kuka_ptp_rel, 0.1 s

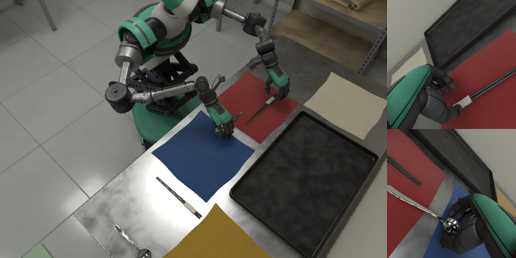R joints 96 58 -69 111 53 -78 50, 625 -219 19, 6 -7 -100, 100 1 6, 44, tips 15 19 124, 21 77 125, 4 78 125, -12 76 122, -27 77 109. L joints 97 23 -60 85 46 -87 47, 687 53 53, 0 -2 -100, -100 6 0, 32, tips 15 -23 124, 21 -70 125, 4 -71 125, -13 -71 122, -28 -73 109. Torso joints 90. Base. Camera 1022 -824 1042, -39 42 -82, 73 68 0

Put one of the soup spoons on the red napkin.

R: GRIP(37.6)
L: PTP_REL {A1 0.39, A2 0.00, A3 0.31, A4 -1.46, A5 0.18, A6 0.34, A7 -0.87}
L: GRIP(34.1)
